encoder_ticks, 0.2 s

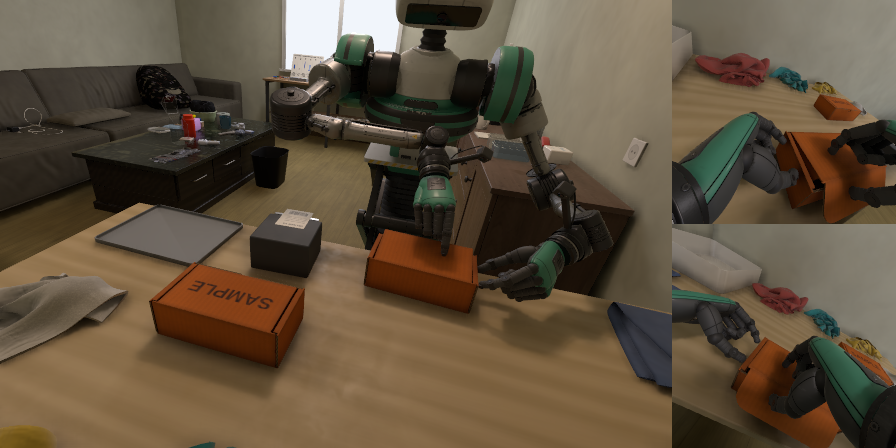R joints 82 18 -94 112 20 -83 102, 475 100 81, 23 20 -95, 97 0 23, 30, tips 15 16 124, 15 77 125, 6 44 74, -10 40 66, -21 39 60. L joints 12 34 -2 100 87 -53 10, 524 180 60, -1 -86 -52, -100 5 -6, 27, tips 14 -18 124, 15 -76 125, 6 -44 74, -10 -40 66, -21 -39 59. Torso joints 213. Base. Camera 1093 17 412, -86 -19 -46, -26 96 8
2984,2250,978,3319,2275,1103,3209,30,15,16,124,15,77,125,6,44,74,-10,40,66,-21,39,60,2184,2439,2025,3190,3039,1447,2164,27,14,-18,124,15,-76,125,6,-44,74,-10,-40,66,-21,-39,59,213,0,0,2048

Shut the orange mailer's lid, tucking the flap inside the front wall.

2982,2250,977,3317,2275,1105,3210,28,15,17,124,15,76,125,6,44,74,-10,40,66,-21,39,60,2190,2448,2027,3191,3042,1436,2176,27,17,-17,125,15,-76,125,6,-44,74,-10,-40,66,-21,-39,59,213,0,0,2048
